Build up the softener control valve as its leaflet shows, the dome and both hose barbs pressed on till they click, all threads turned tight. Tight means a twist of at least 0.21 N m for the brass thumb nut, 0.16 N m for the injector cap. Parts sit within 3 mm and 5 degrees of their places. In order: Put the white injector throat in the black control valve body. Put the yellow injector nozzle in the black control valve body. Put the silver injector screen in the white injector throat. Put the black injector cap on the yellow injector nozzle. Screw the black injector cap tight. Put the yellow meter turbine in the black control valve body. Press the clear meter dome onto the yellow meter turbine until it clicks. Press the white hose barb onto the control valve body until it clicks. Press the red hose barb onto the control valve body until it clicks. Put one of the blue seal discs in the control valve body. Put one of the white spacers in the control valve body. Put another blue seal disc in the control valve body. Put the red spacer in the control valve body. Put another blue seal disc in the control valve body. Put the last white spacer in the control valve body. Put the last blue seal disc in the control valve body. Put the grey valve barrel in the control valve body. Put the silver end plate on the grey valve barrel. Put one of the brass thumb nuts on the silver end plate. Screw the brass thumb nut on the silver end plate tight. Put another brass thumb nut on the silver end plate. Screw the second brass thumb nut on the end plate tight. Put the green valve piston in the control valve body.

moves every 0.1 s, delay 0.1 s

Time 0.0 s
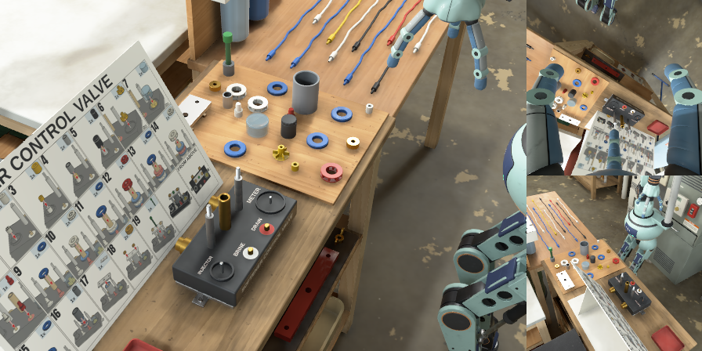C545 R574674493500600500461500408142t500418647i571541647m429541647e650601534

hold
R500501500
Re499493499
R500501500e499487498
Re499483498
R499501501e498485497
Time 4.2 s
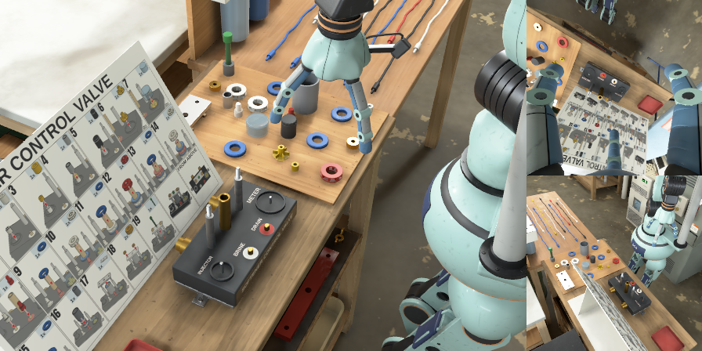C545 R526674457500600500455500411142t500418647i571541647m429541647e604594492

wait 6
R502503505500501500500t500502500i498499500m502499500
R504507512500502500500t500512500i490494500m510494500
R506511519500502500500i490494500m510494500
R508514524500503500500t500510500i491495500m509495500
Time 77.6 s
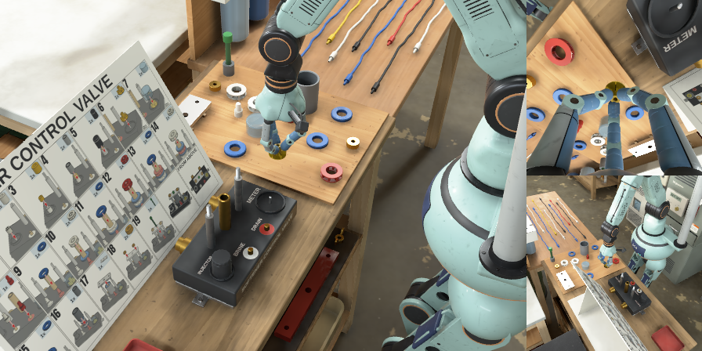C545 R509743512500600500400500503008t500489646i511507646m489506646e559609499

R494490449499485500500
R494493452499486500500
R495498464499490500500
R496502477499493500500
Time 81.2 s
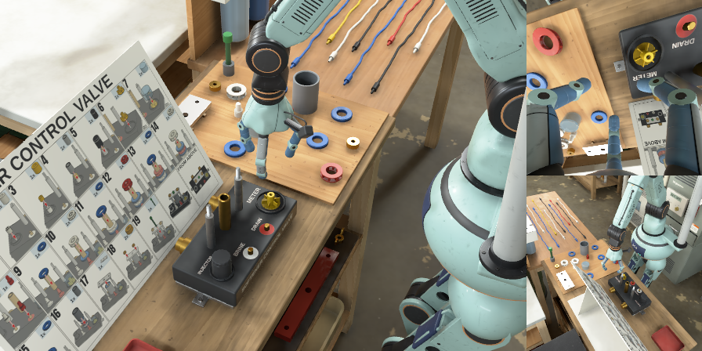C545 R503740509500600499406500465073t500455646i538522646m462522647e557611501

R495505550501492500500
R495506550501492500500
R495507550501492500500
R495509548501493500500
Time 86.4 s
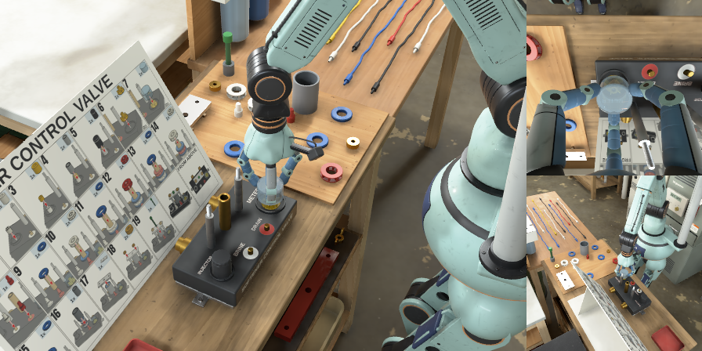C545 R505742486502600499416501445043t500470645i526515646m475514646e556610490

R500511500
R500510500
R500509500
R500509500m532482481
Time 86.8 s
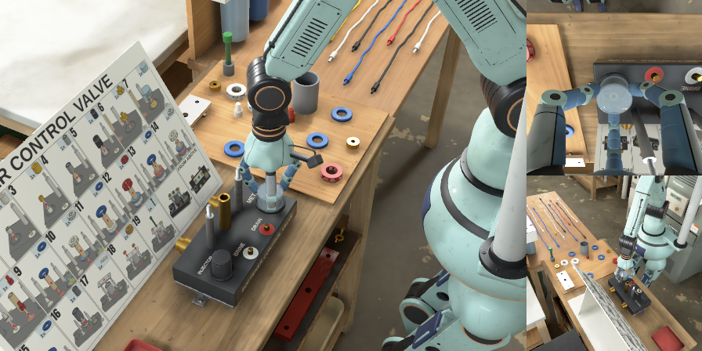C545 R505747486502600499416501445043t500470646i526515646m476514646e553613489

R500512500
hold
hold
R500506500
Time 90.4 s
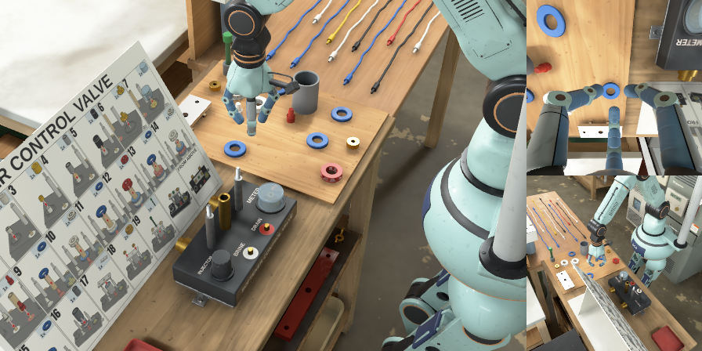C545 R495738530501600499416500445034t500474647i521512646m479512646e553615509

R489510551
R489513550
R490514546
R492515535501500501500
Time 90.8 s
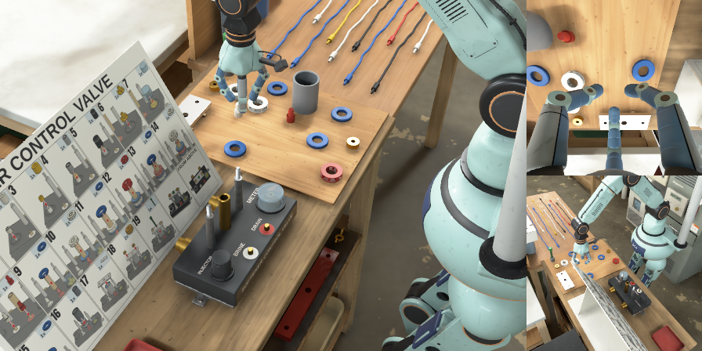C545 R490743552501600499416500445035t500474647i522513647m478513646e548624520

R495514521
R498509509
hold
hold
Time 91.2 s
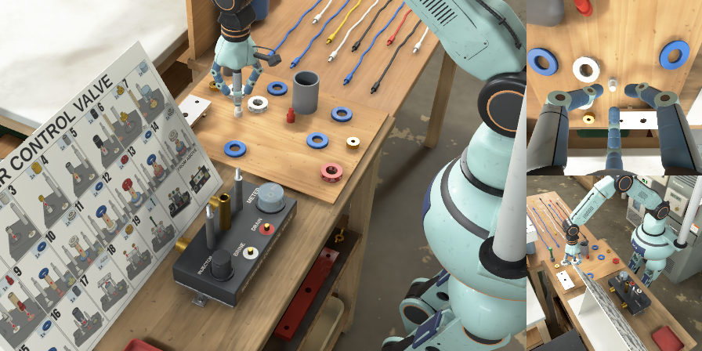C545 R488748563500600499416500445035t500474647i522513647m478513646e545631526

hold
R501507500501501500500t500505500i496498500m504498500
R502513501
R501515500t500505500i496498500m504498500
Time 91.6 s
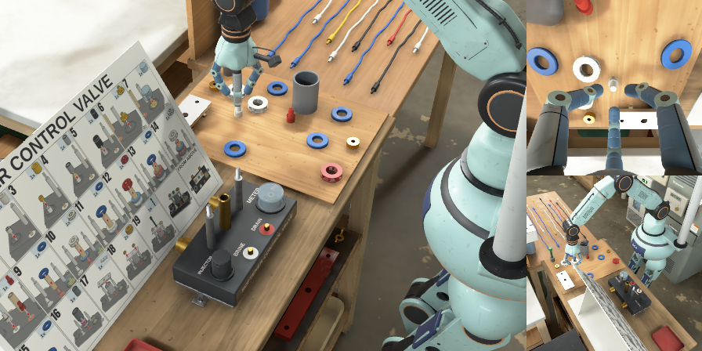C545 R488750563500600500416500446032t500476647i521512647m479512647e544633526

R500513500t500505500i496497500m504497500
R500510500t500505500i496497500m504497500
R500507500t500505500i496497500m504497500
R500504500t500505500i495498500m505498500
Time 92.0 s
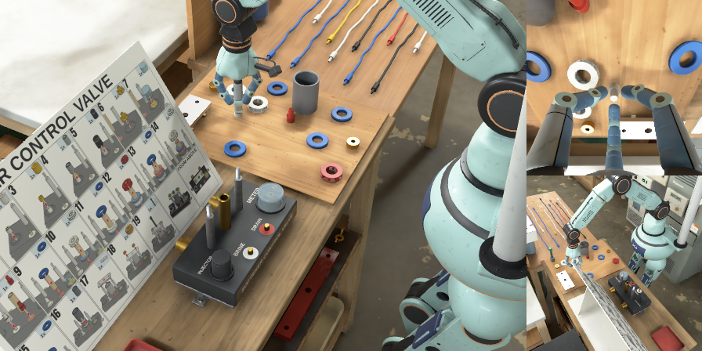C545 R488755563500600500416500446020t500482647i516509647m484509647e543635527

Rt500505500i495498500m505498500
Rt500505500i495498500m505498500
Rt500505500i495497500m505497500
R500499500t500501500i499499500m501499500
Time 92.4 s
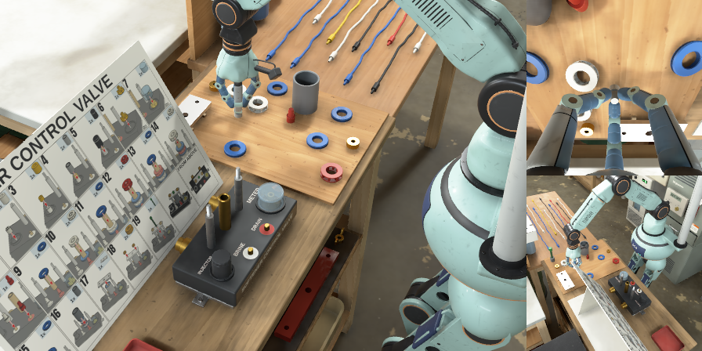C545 R488756563500600500416500446011t500487647i512507647m488507647e543635527

R500496500t500503498i495497497m505497497
R500492500t500507496i491494494m509495494
R500486500t500509495i488493493m512493493
R501482499m511494493
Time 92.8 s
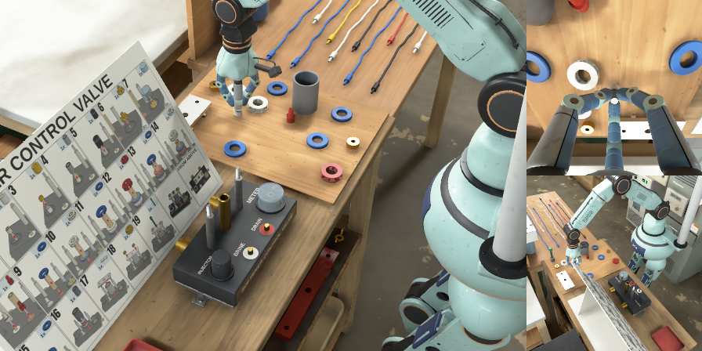C545 R488754563500600500416500446008t500488647i511506647m490506647e543634527

R506481492i489494494m510494494
R512480482
R519480471500501500500
R524482462
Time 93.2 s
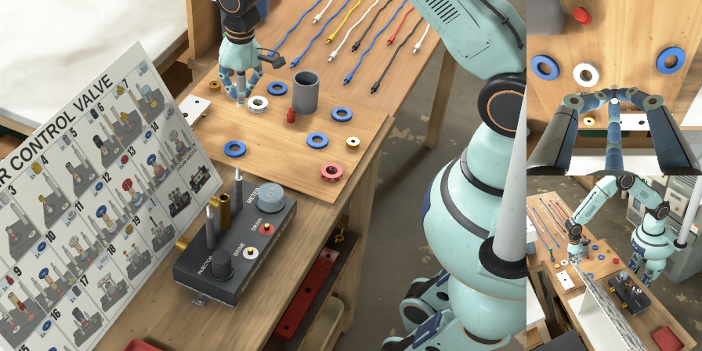C545 R491746559500600500416500446007t500489646i510506647m490506646e547627523

R524485457
R523486456499501499500
R521488454499502499500
R518489453
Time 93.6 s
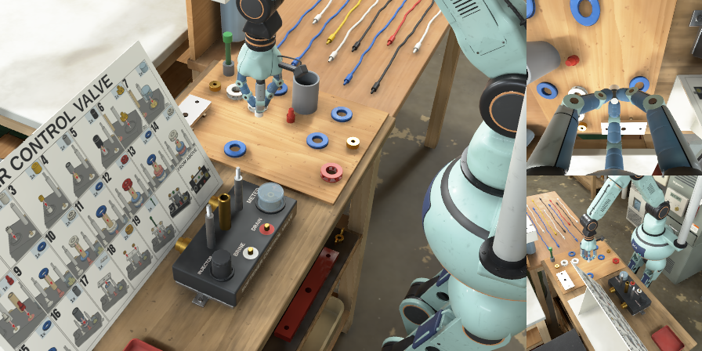C545 R501739541499600501415500447007t500489646i510506647m490506646e556615513

R515490452
R512491450499501500500
R509492449
R506493449499501499500
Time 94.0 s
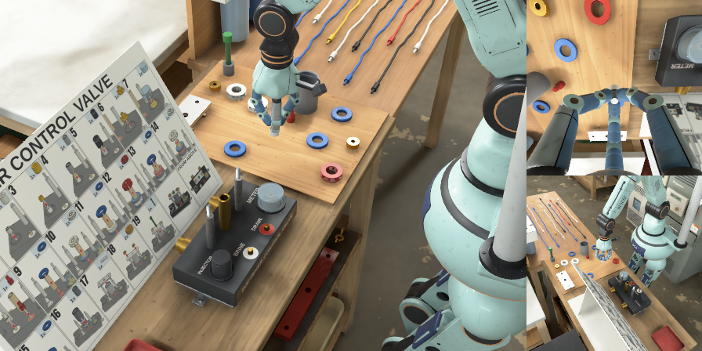C545 R509734518499600501414500449007t500489646i510506647m490506646e565606500

R502495449499502499500
R498496448
R495497448
R492497448499501500500
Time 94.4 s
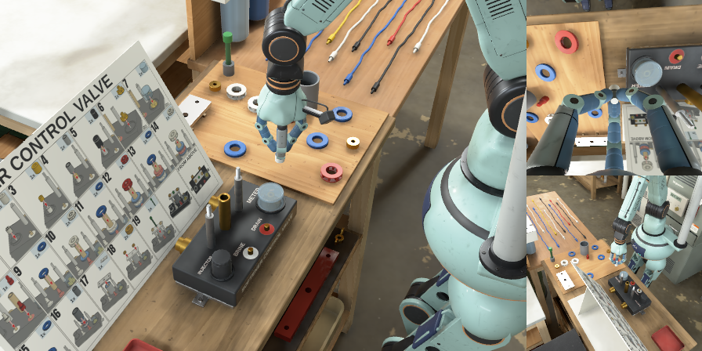C545 R510732496500600501413500450007t500489646i510506647m490506646e567604492

R488499450
R485502450499501500500
R483505451499502500500
R481507452
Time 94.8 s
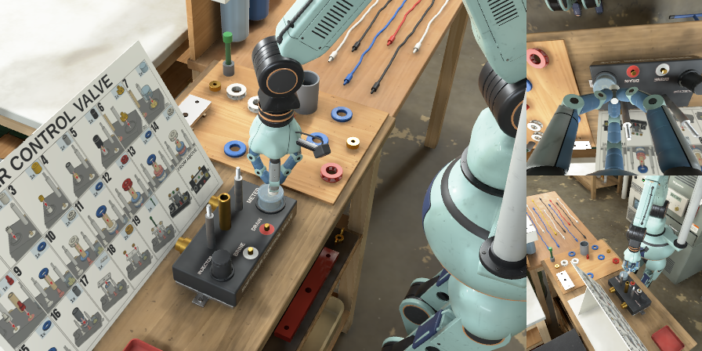C545 R506732477500600501413500451007t500489646i510506647m490506646e564605485

R481512458499501500500
R483516466
R487517478
R492516488
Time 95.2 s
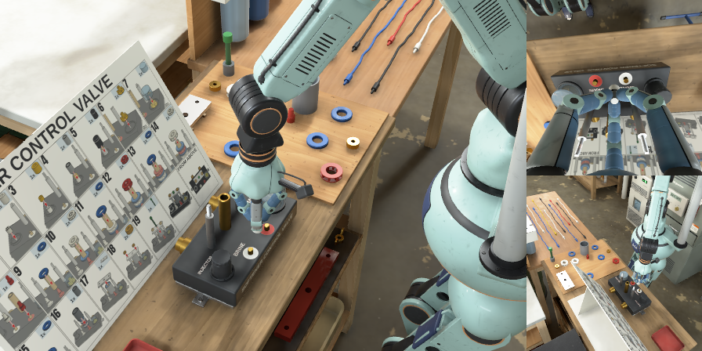C545 R498736458500600501412500453007t500489646i510506647m490506646e555611477

R497510495
hold
hold
hold
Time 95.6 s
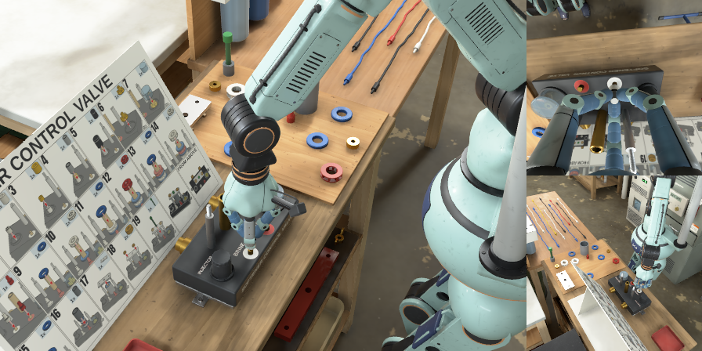C545 R496741455500600500412500453007t500489646i510506647m490506646e552614475

R499502500
R499504500
R500505500
R500505500
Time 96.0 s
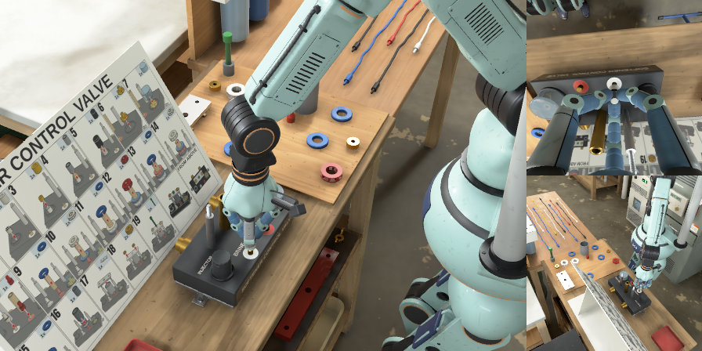C545 R496742455500600500412500453007t500489646i510506647m490506646e551615474

R500505500
R500505500
R500504500
hold
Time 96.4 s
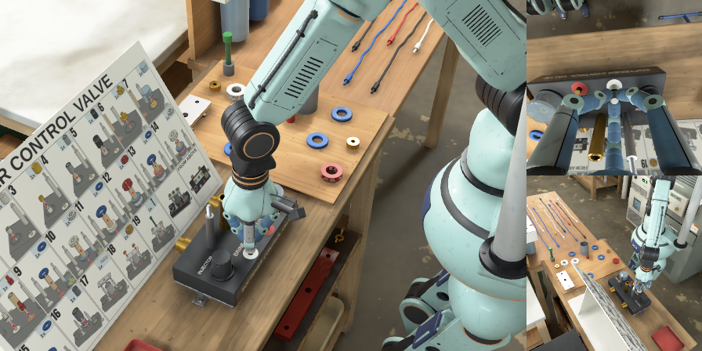C545 R496744455500600500412500453007t500489646i510506647m490506646e550616474

hold
hold
R500503500t500512493i484491489m514492491
R500506500t500514492i482490487m517490489
R500508500i481490487
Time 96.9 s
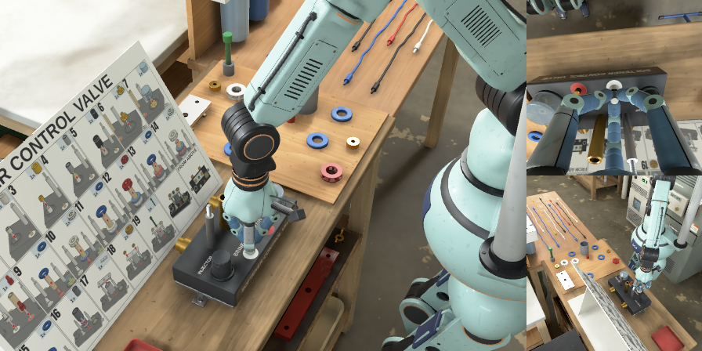C545 R496745455500600500412500453007t500489646i510506646m490506646e550616474

R500509500i482490488
R500511500
R500513500m518490489
R500513500
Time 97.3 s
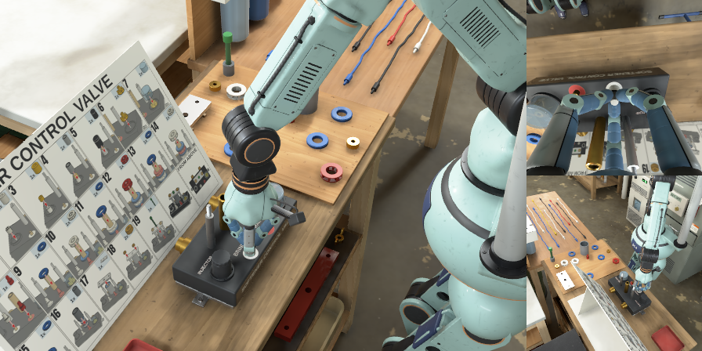C545 R496746455499600500412499453006t500489645i510506645m490506646e548617474

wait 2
R500508500
R500503500
R500500500
R500498500
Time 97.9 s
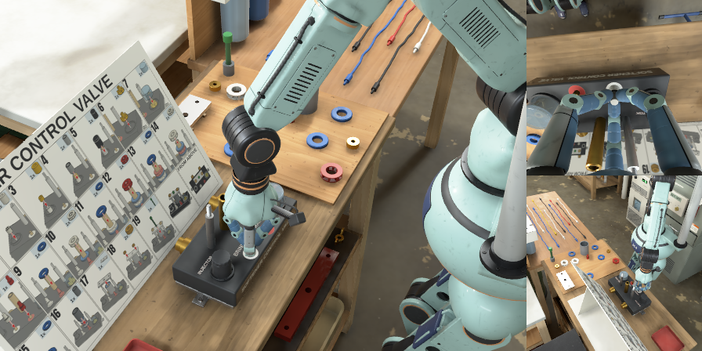C545 R496746455499600500412499453006t500489645i510506645m490505646e549617474

R500498500
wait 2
R500498500t500507497i491495495m509495495
R500497500t500500499i499500500m501500500
R500496500t500498500i502501500m498501500
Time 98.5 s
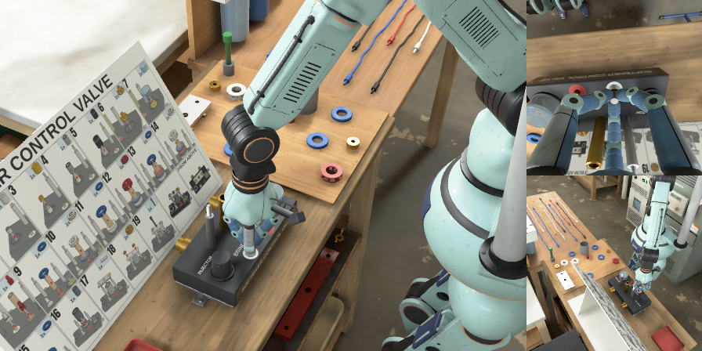C545 R496746455500600500412500453007t500489646i510506646m490506646e549617474

R500495500t500496500i503502500m497502500
R500492500t500490500i509505499m490506499
R501489501t500487500i511506500m488507500
R503482505500501500500t500490500m491505500
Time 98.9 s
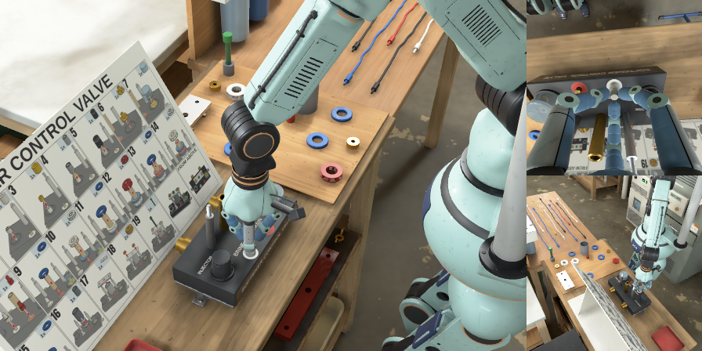C545 R496743455500600500412500453020t500482646i515509646m485509646e550616474

R507476511500502500500i505503501
R512476521500503500500
R517479531500504499500
R520485540500506499500
